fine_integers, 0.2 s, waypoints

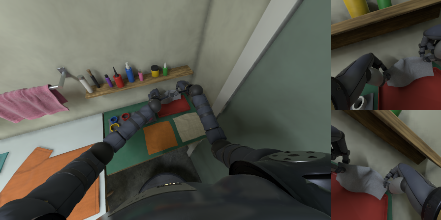R 665 -237 90, 33 10 -94, 94 3 34, 0, tips 13 48 121, 16 61 124, 6 45 62, -10 43 55, -22 42 51. L 650 -106 78, 37 -36 -86, -93 -20 -31, 0, tips 16 -40 123, 17 -54 124, 6 -45 63, -10 -44 55, -22 -42 50. Base. Camera 122 -17 652, 58 -14 -81, -23 -97 0
66509,-23691,8999,20240,21240,4574,0,1278,4841,12143,1601,6127,12412,631,4549,6245,-979,4285,5549,-2175,4164,5057,64966,-10581,7796,22642,-19633,8275,0,1575,-3960,12287,1671,-5385,12385,621,-4549,6266,-1032,-4363,5532,-2206,-4232,5040,0,0,0

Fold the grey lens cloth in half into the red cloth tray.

65421,-23948,7499,20145,21326,4597,0,1618,5638,11814,1728,5125,12095,625,4582,6171,-1017,4337,5565,-2090,4035,5229,64577,-10490,6996,22657,-19617,8145,0,1671,-5032,11851,1851,-4310,11957,618,-4552,6284,-1046,-4390,5497,-2163,-4231,5043,2,0,-13
